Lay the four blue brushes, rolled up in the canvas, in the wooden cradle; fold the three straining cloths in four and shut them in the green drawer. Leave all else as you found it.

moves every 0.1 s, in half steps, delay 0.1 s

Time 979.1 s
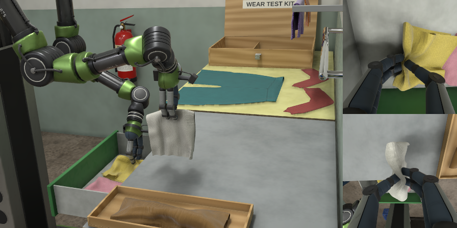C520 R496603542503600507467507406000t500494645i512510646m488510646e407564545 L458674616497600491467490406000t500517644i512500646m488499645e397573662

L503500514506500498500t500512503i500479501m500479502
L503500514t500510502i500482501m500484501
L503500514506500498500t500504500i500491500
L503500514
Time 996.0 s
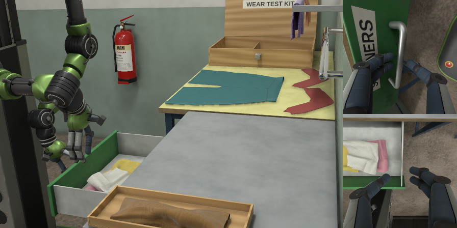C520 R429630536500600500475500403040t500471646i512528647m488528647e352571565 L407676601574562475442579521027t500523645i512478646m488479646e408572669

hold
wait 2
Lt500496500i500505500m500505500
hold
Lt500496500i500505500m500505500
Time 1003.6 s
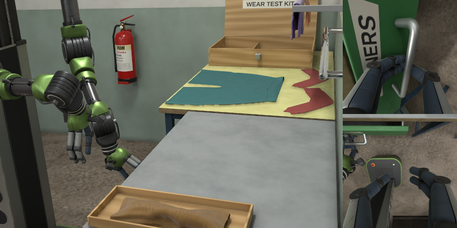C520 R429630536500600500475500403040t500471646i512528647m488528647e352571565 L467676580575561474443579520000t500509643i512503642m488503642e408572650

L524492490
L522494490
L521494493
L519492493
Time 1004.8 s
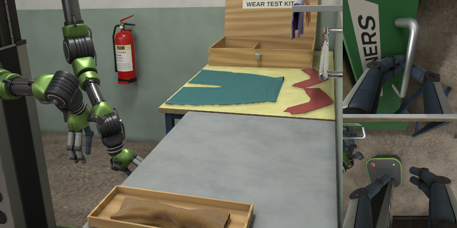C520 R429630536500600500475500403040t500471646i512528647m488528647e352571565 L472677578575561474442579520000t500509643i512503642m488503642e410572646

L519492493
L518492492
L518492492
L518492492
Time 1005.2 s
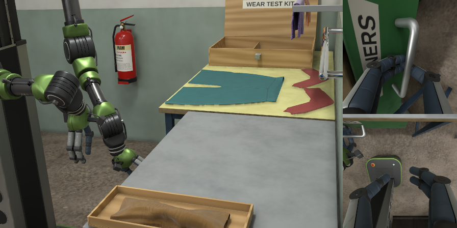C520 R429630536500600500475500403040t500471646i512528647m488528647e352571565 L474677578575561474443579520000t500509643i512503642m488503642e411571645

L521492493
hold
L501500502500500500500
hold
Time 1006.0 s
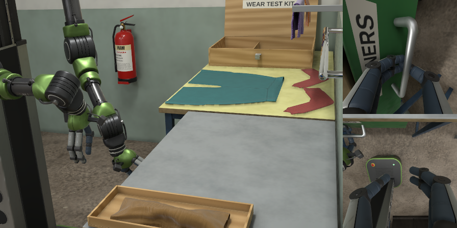C520 R429630536499600500475500403040t500471646i512528647m488528647e352571565 L474677578575560474443580521000t500507643i512502642m488502642e411571645

hold
L498496501t500488494i500502499m500502499
L492494503t500501499i500490502m500490502
L487492505t500513502i500485503m500485503
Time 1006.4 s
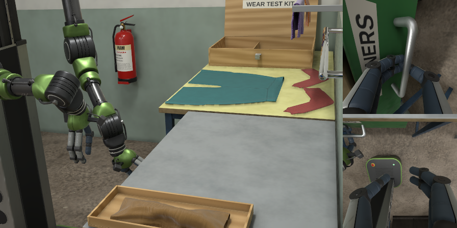C520 R429630536499600500475500403040t500471646i512528647m488528647e352571565 L474677578575561474443580521000t500507643i512501642m488501643e411571645

L483490506t500516503i500479504m500479504
L483492506t500515503i500479504m500479504
L483494506t500507501i500480502m500480502
L487494505t500502500i500484501m500485501
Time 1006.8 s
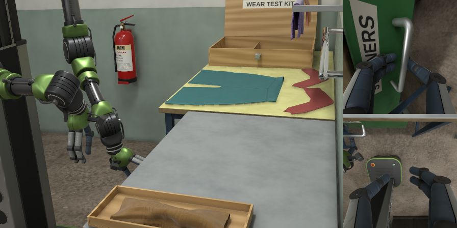C520 R429630537500600500475500403040t500471646i512528647m488528647e352571565 L471676579575561474443579521023t500523646i512482646m488482646e409572647

L488494502i500488501m500488501
L492496503
Li500495502m500496501
Li500498501m500498501
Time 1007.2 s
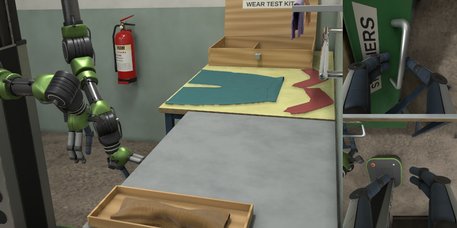C520 R429630536499600500475500403040t500471646i512528647m488528647e352571565 L469675579575561474443579521035t500524645i512471646m488471646e408572649

Li500500501m500500501
Li500501501m500502501
Li500503501m500503501
Li500503500m500504500
Li500504500m500504499
Li500504499m500504499
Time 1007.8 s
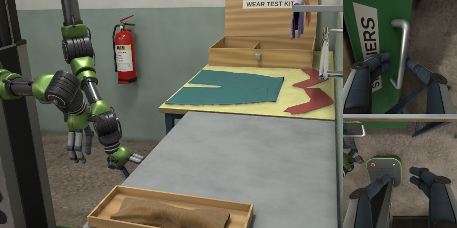C520 R429630536499600500475500403040t500471646i512528647m488528647e352571565 L469675579575561474443579521032t500524645i512474648m488474648e408572649

hold
L497500503
hold
hold
hold
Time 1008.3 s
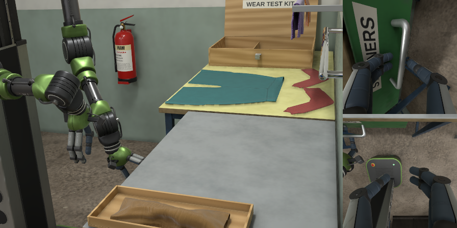C520 R429630536499600500475500403040t500471646i512528647m488528647e352571565 L469675579575561474443579521029t500524645i512477647m488477647e408572649

L487490506t500502500i500499500m500499500
L476478510t500510500i500490500m500490500
L460464518t500515500i500485500m500485500
L452454525
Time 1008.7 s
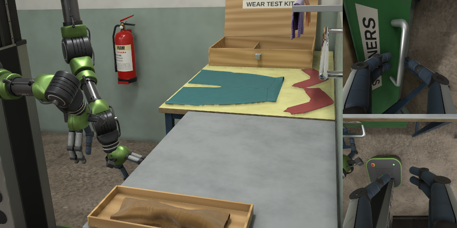C520 R429630536499600500475500403040t500471646i512528647m488528647e352571565 L467674580575561474442579521040t500529646i512472647m488472647e407572651

L452450540501500504500
L461448552503500508500
L470448561503500509500
L479448567504500511500i500499500m500499500
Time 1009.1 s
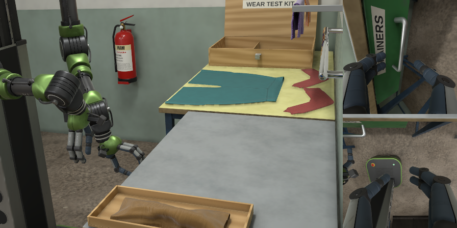C520 R429630536500600500475500403040t500471646i512528647m488528647e352571565 L460666586573563475440577521058t500539645i512463647m488463647e402573663

L482450570504500511500
L482450570504500511500
L482450570504500511500
L482450570504500511500
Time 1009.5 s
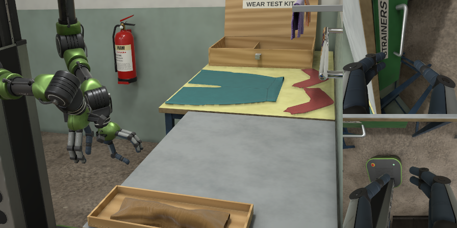C520 R429630536499600500475500403040t500471646i512528647m488528647e352571565 L457658597569569476435573523059t500539645i512462647m488462647e395571675

L482450570504500511500
L482452570504500511500
L484454565503500509500
L486458558503498509500
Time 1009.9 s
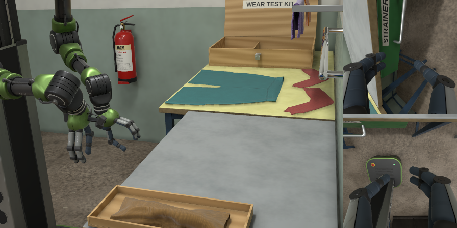C520 R429630537500600500475500403040t500471646i512528647m488528647e352571565 L454651608564573477431568525059t500539645i512462647m488462647e388569684

L489466546503498508500
L491476535
L495486521
L497492510501500502500
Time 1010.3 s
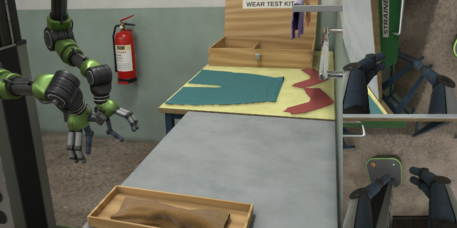C520 R429630537500600500475500403040t500471646i512528647m488528647e352571565 L452646615561576478428565525059t500539645i512462647m488462647e382566688

hold
hold
L498500501
hold
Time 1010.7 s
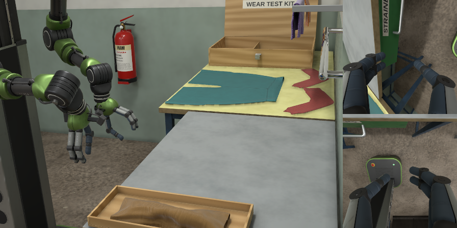C520 R429630537500600500475500403040t500471646i512528647m488528647e352571565 L452645616560577479427564525059t500539645i512462647m488462647e381566688

hold
hold
hold
hold
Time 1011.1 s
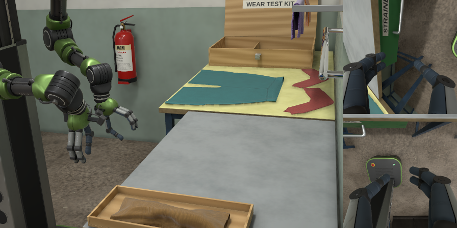C520 R429630537500600500475500403040t500471646i512528647m488528647e352571565 L452645616560577479427564525059t500539645i512462647m488462647e381566689

hold
hold
hold
hold
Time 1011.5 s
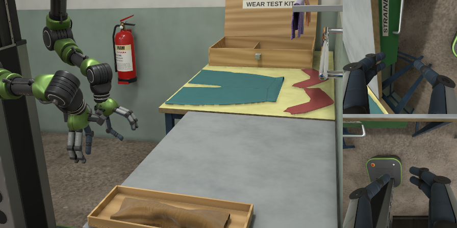C520 R429630537500600500475500403040t500471646i512528647m488528647e352571565 L452645616560577479427564525059t500539645i512462647m488462647e381566689

done
